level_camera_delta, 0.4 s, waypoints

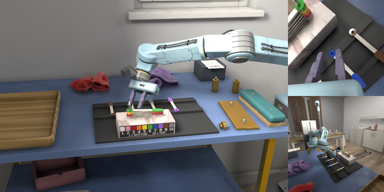R -39 495 1040, -30 73 -61, -90 0 44, 28. Camera 547, 0 41 91, 100 -1 0

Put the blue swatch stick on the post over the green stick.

R500519493
